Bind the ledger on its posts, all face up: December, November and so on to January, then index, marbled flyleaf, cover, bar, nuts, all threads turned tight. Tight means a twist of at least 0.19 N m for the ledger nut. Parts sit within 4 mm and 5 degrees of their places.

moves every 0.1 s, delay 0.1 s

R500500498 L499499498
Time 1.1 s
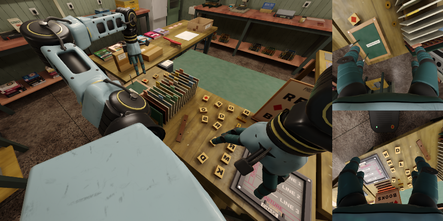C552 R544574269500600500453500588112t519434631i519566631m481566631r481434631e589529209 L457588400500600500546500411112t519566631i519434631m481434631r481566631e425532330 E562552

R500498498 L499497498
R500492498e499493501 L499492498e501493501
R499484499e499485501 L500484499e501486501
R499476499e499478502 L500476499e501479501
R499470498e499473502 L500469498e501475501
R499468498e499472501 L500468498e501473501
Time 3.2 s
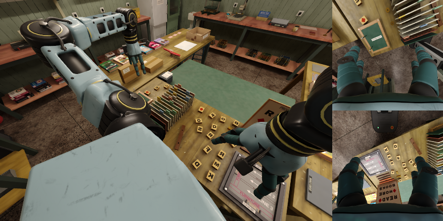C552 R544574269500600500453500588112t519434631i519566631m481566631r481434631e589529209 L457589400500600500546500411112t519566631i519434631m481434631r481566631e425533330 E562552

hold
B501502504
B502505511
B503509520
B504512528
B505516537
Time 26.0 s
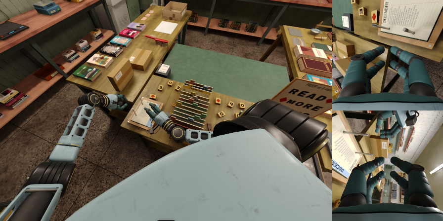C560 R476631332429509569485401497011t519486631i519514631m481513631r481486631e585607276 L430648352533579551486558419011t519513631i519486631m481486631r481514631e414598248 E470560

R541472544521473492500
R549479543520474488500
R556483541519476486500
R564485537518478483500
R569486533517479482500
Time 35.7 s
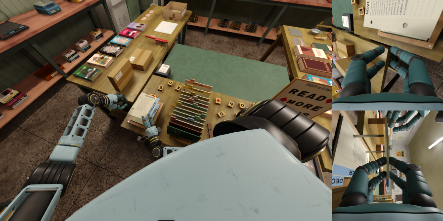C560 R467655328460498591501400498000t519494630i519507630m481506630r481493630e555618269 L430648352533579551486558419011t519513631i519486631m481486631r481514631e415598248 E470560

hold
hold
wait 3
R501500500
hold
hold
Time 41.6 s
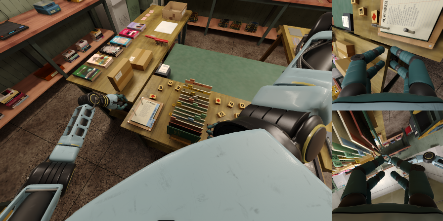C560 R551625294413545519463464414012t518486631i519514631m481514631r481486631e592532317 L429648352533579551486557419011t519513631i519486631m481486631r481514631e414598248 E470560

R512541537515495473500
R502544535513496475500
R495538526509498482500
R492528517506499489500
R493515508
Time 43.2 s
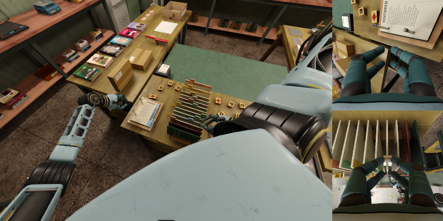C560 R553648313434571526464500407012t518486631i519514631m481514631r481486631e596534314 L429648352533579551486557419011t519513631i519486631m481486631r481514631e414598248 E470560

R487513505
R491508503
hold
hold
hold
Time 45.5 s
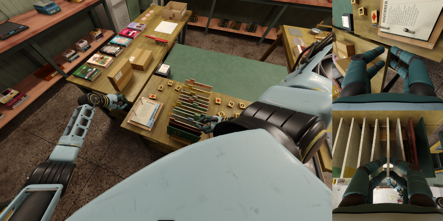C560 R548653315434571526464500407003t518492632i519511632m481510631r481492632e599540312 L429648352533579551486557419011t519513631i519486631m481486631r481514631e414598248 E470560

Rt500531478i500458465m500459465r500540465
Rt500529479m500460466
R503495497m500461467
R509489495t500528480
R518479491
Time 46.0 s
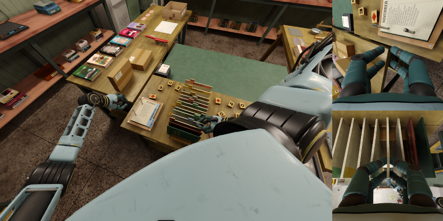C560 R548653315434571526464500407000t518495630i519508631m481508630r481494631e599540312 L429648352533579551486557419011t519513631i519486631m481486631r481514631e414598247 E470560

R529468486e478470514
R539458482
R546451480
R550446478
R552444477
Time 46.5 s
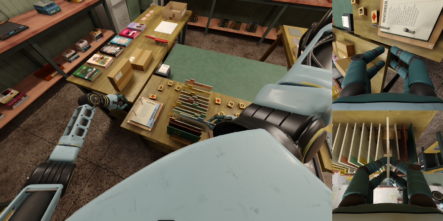C560 R561640310435572526464500407000t518495630i519508631m481508630r481494631e590528316 L429649352533579551486557419011t519513631i519486631m481486631r481514631e414598247 E470560

R553443477e479481505
R554444477e484488505
R553443477
R553443477500500502500
R536453480498502507500
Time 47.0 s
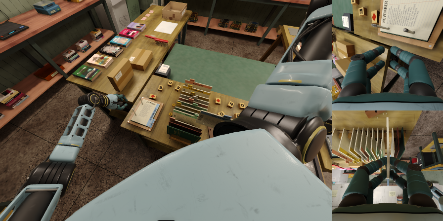C560 R583617301435572526464501407000t518495630i519508631m481508630r481494631e582519319 L429648352533579551486557419011t519513631i519486631m481486631r481514631e414598248 E470560

R509471485494504517500
R478492491491507525500
R457508497489508530500
R444517501489509531500e518521497
R437521504489509531500
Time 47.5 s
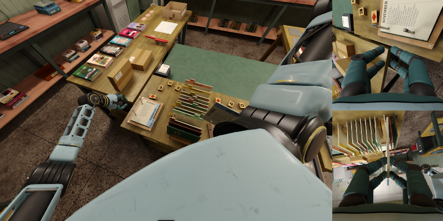C560 R585606296422557525459484410000t518495630i519508631m481508630r481494631e586522317 L429648352533579551486557419011t519513631i519486631m481486631r481514631e414598248 E470560

R431521505489511530500t500527481m500461466
R428520506489512529500
R425518506489514528500
R422517507489515528500
R421515508489515527500
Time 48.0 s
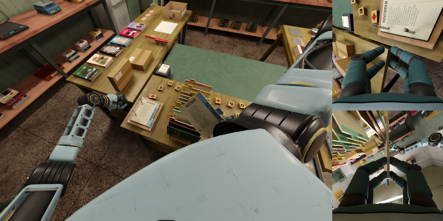C560 R557614299409524533460452422000t518495630i519508631m481508630r481494631e596533313 L429648352533579551486557419011t519513631i519486631m481486631r481514631e414598247 E470560

R420514509489516525500
R420512509489516524500
R420512509489516523500
R420511510489516523500
R420512511488516523500
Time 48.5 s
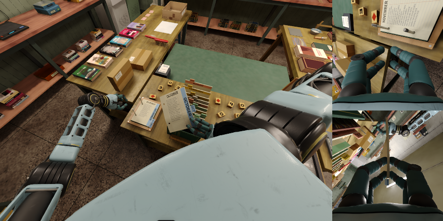C560 R524620304415496552467427440000t518495630i519508631m481508630r481494631e607560300 L429648352533579551486557419011t519513631i519486631m481486631r481514631e414598248 E470560

R419513513488516524500
R420515515487516524500
R421517518487516525500
R424521522486516525500
R431527529486514525500
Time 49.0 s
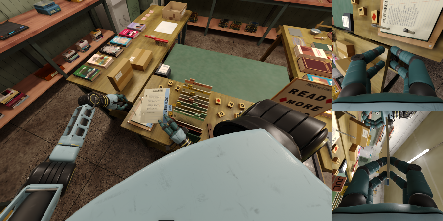C560 R492625311435479573484410459000t518495630i519508631m481508630r481494631e593599281 L429648352533579551486557419011t519513631i519486631m481486631r481514631e414598248 E470560

R442535537485512524500
R455543538487510521500
R466550533489507516500
R477547522491504509500e447509504
R489537511490502501500e472504502
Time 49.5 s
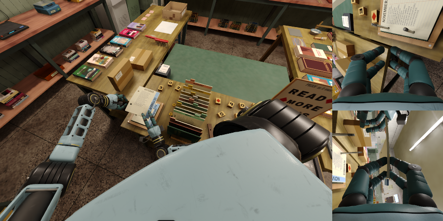C560 R470640325457474587510403476000t518495630i519508631m481508630r481494631e560617274 L430648352533579551486558419011t519513631i519486631m481486631r481514631e415598248 E470560

R498526503488501495500
R503520498487501491500t500527482r500539465
R505517497487501491500
R505515498488501491500
R503511499491501493500
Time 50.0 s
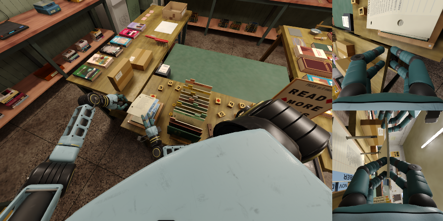C560 R467653328459490591506401491000t518495630i519508631m481508630r481494631e555618273 L430648352533579551486558419011t519513631i519486631m481486631r481514631e415598248 E470560

R502507499
R501503499497500498500
hold
hold
hold
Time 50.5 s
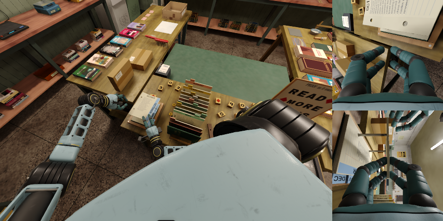C560 R468656328459500591499400500000t518495630i519508631m481508630r481494630e557618272 L430648352533579551486558419011t519513631i519486631m481486631r481514631e415598248 E470560

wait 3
R501500500
hold
hold
R498500501
R496500503
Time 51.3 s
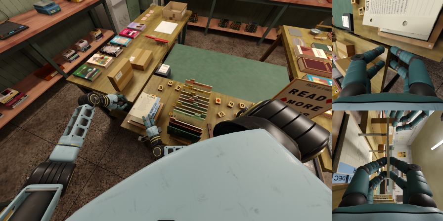C560 R468656328459500591499400500000t518495630i519508631m481508630r481494630e557618272 L430648352533579551486558419011t519513631i519486631m481486631r481514631e415598248 E470560

R494501504499500500500t500526483i500459465m500461465
R495501503
R496501500
R498501498499500499500
hold
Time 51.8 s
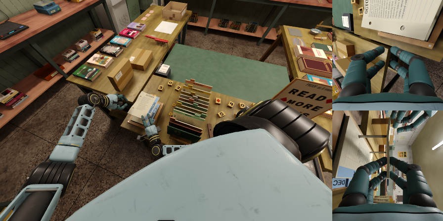C560 R466657330459501591499400501000t518495630i519508631m481508630r481494631e555618272 L430648352533579551486558419011t519513631i519486631m481486631r481514631e415598248 E470560

R500502499499500499500
R501504500498500499500
R501506500497500499500
R501505499497500499500
hold
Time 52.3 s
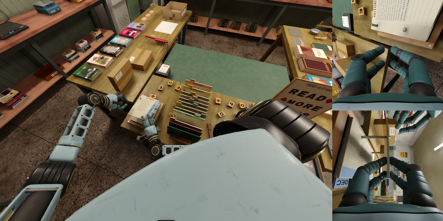C560 R466658329459504591498400503000t518495630i519508631m481508630r481494631e554618272 L430648352533579551486558419011t519513631i519486631m481486631r481514631e415598248 E470560

hold
hold
R501501500499500499500t500520488i500466476m500468476r500532475
R501502500497500499500t500507497i500487494m500488494r500512494
R501505500495500497500t500499500i500501500m500501500r500499500
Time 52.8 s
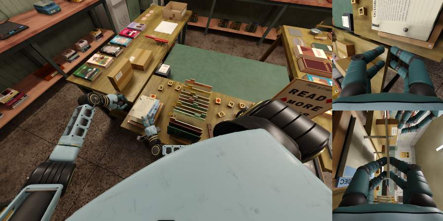C560 R466659329459506591497400505000t518495630i519508631m481508630r481494631e554618271 L430648352533579551486558419011t519513631i519486631m481486631r481514631e415598248 E470560

R500507499492500497500t500497500i500503500m500503500r500497500
R500511499489500495500t500496500i500505500m500505500r500495500
R501513499486500494500t500493500i500506500m500506500r500494500e503500496
R501516500483500492500e502500495
R501518500481500491500i500501500m500501500e501500495
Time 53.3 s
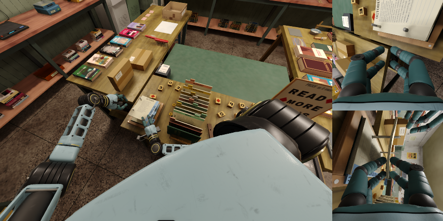C560 R466663329460519590491402518008t518489631i519513631m481513631r481489631e556618270 L430648352533579551486558419011t519513631i519486631m481486631r481514631e415598248 E470560

R501518498481500492500t500499500
R502516494483500493500m500499500
R505510487488500495500
R509503479
R511492475499499499500
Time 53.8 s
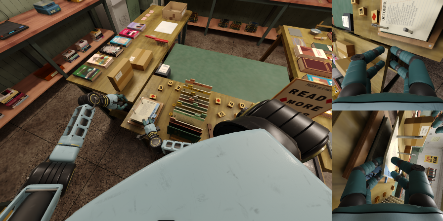C560 R467671328464545582481411541013t518485631i519514631m481514631r481485631e556618267 L430648352533579551486558419011t519513631i519486631m481486631r481514631e415598248 E470560

R512480475503497501500
R511463480508492502500
R511449486513487503500
R513438490518482504500
R517433492521479505500
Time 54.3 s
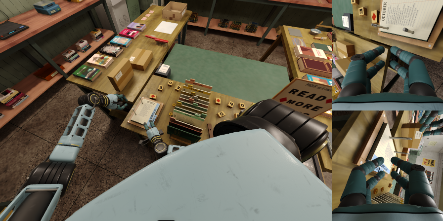C560 R471661319457541581479409535013t518486631i519514631m481514631r481485631e567616264 L430648352533579551486558419011t519513631i519486631m481486631r481514631e415598248 E470560

R522433493524477504500
R526437495525477503500
R532445497526477500500
R537453500526477498500
R543462504526477496500
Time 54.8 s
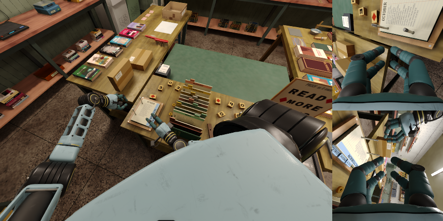C560 R479634317432515572477403498013t518486631i519514631m481514631r481485631e590603275 L430648352533579551486558419011t519513631i519486631m481486631r481514631e414598248 E470560

R549470507526478494500
R556477509525479491500
R562480510525480489500
R567482511524481486500
R571483512523482484500
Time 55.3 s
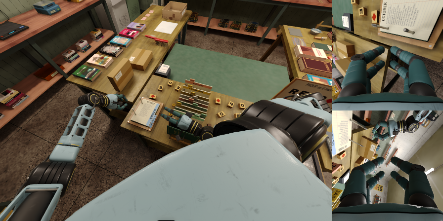C560 R500622319413502550474413458013t518486631i519514631m481514631r481485631e606571296 L429648352533579551486557419011t519513631i519486631m481486631r481514631e414598248 E470560

R574486512521484481500e476407539
R576487512519487480500
R578490513518489478500
R579492513517491477500
R578496514516492476500
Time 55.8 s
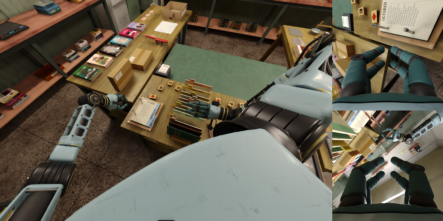C560 R531617323406516531466438429013t518486631i519514631m481514631r481485631e597534312 L429649352533579551486557419011t519513631i519486631m481486631r481514631e414598247 E470560

R576502515516492474500e480472505
R569510518515492473500e486484504
R560520521514491471500e491493504
R546533524513491470500e497502504
R532545526512491470500e501510505
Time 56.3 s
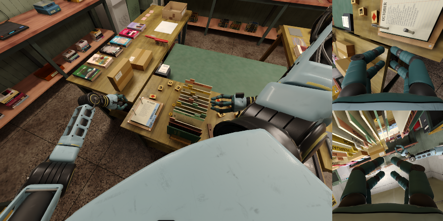C560 R561620331414543526459469414013t518486631i519514631m481514631r481485631e589522315 L429648352533579551486557419011t519513631i519486631m481486631r481514631e414598247 E470560

R518552527511492472500e506518504
R507553525509494475500e508521503
R498543520506496482500
R494531514504498489500
R494517507502499494500
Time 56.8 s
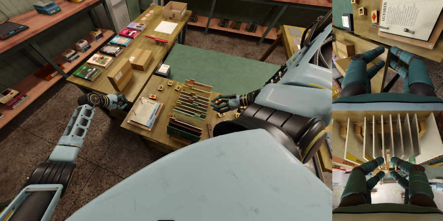C560 R569641341431568525463497407013t518486631i519514631m481514631r481485631e591529316 L429648352533579551486557419011t519513631i519486631m481486631r481514631e414598247 E470560

hold
hold
hold
hold
hold
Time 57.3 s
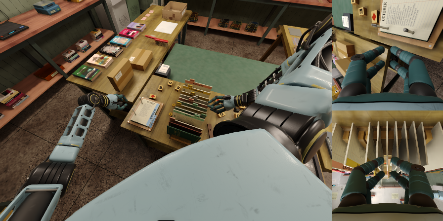C560 R568645343434571525464500407013t518486631i519514631m481514631r481485631e593531316 L429649352533579551486557419011t519513631i519486631m481486631r481514631e414598247 E470560

hold
R499499498
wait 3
R495503501
R491508503
R485514505
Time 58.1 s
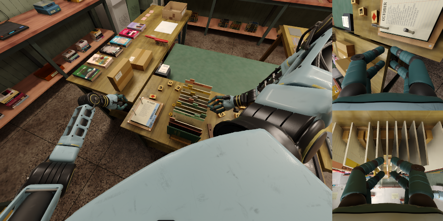C560 R567646343434571526464500407013t518486631i519514631m481514631r481485631e593532316 L429648352533579551486557419011t519513631i519486631m481486631r481514631e414598247 E470560

R483517506
R483517505
R486513504
R491508502
hold
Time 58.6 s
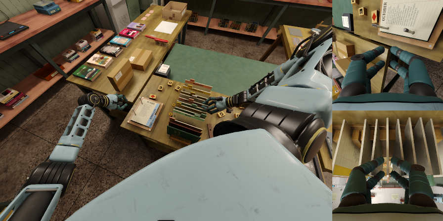C560 R561652346434571525464500407013t518486631i519514631m481514631r481485631e596538314 L429648352533579551486557419011t519513631i519486631m481486631r481514631e414598247 E470560

hold
hold
Rt500504500i500495500m500496500r500505500
hold
Rt500504500m500496500r500505500
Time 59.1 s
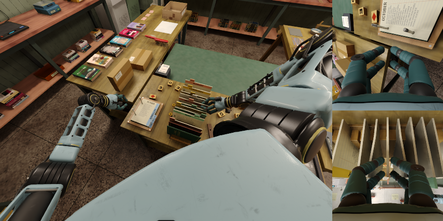C560 R560653346434571526464500407009t518487631i519512631m481513631r481487631e597539314 L429648352533579551486557419011t519513631i519486631m481486631r481514631e414598247 E470560

Rt500504500i500495500m500496500r500505500
Rt500504500i500495500m500496500r500505500
Rt500502500i500498500m500496500r500505500
Rt500510495i500484491m500484492r500517491
Rt500521487i500468478m500469479r500532478
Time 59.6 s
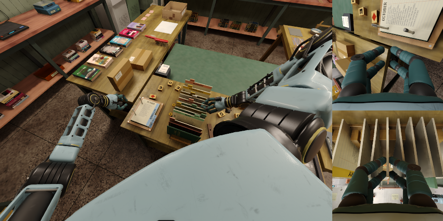C560 R560653346434571526464500407002t518491631i519509632m481509631r481492632e596539314 L429648352533579551486557419011t519513631i519486631m481486631r481514631e414598247 E470560

R500498498t500528480i500459465m500459465r500541464
R506492496m500460466r500539465
R513484493t500526482
R525472488r500539466e486474506
R535461485500500501500e482467506
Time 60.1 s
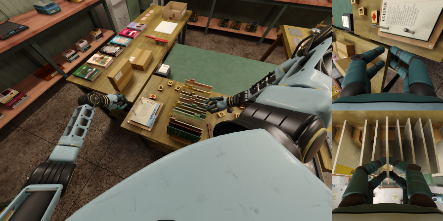C560 R563650345435571526464500407000t518493629i519507630m481508630r481494631e596537314 L429648352533579551486557419011t519513631i519486631m481486631r481514631e414598247 E470560

R545451481e480463504
R550445479e480464501
R553442478e482467498
R554441478e485473497
R554441477e489478495
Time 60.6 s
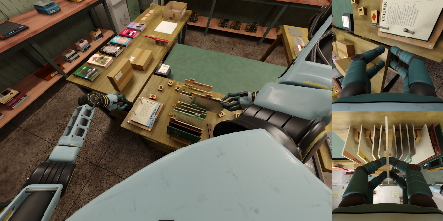C560 R582629338434571526464500407000t518493629i519507630m481508630r481494631e588522316 L429648352533579551486557419011t519513631i519486631m481486631r481514631e414598247 E470560

R553442477e493483494
R548443476499500503500e498489494
R539447476497501507500
R510464478494502516500
R480484482491502524500
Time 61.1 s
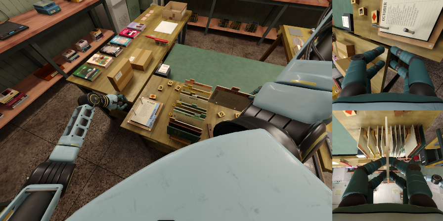C560 R602606329432569525463497407000t518493629i519507630m481508630r481494631e585515313 L429648352533579551486557419011t519513631i519486631m481486631r481514631e414598247 E470560

R454502486489503530500
R440512489487504532500e513519501
R431516490487506532500e513521502
R425517489487508531500e514523501
R422517488487510529500e516523498
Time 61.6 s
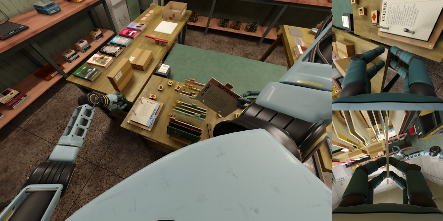C560 R581607324411539521464467413000t518493629i519507630m481508630r481494631e589520313 L429648352533579551486557419011t519513631i519486631m481486631r481514631e414598247 E470560

R420516487487512528500e518527496
R419515487487513526500t500525483
R418514488487515524500
R418514488487515523500
R418513488487516522500
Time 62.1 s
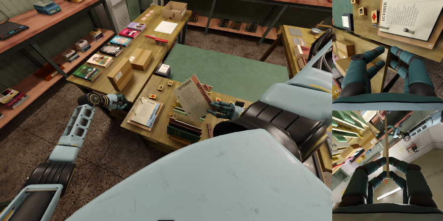C560 R548614320407508535468439428000t518493629i519507630m481508630r481494631e597532311 L429648352533579551486557419011t519513631i519486631m481486631r481514631e414598247 E470560

R418513488487517521500
R417512488486517520500
R417512488486517520500
R416513489486517520500
R417515492486517521500
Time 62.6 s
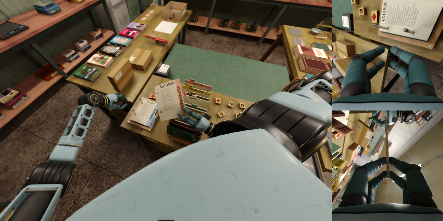C560 R514619316419489557475418448000t518493629i519507630m481508630r481494631e606562301 L429648352533579551486557419011t519513631i519486631m481486631r481514631e414598247 E470560

R417517495486517521500
R418520500485517522500
R421524506485517523500
R430532517486516525500
R441540527488514525500
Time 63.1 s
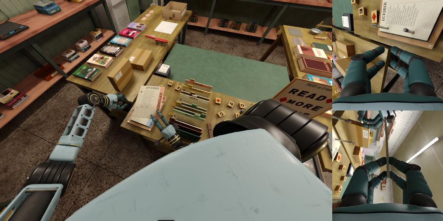C560 R482627318442479579494405470000t518493629i519507630m481508630r481494631e587604281 L429648352533579551486557419011t519513631i519486631m481486631r481514631e414598248 E470560

R454548530491511520500
R466552527492508514500
R481545516492505505500e453508500
R493534507490503498500
R501524500488502493500t500525484m500460465
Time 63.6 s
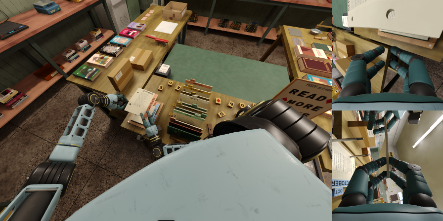C560 R467646328459477588513403481000t518493629i519507630m481508630r481494631e555618276 L430648352533579551486558419011t519513631i519486631m481486631r481514631e415598247 E470560

R504519498487501492500
R505516498487501492500
R504514498489501492500
R503509499492501494500
R501505499
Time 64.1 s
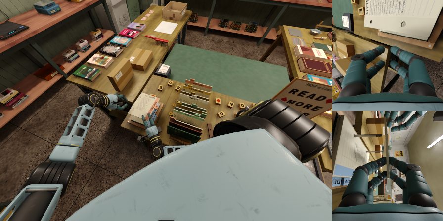C560 R468654328460497591502400497000t518493629i519507630m481508630r481494631e556618273 L430648352533579551486558419011t519513631i519486631m481486631r481514631e415598248 E470560

R501502499498500499500
hold
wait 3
R501499500
hold
hold
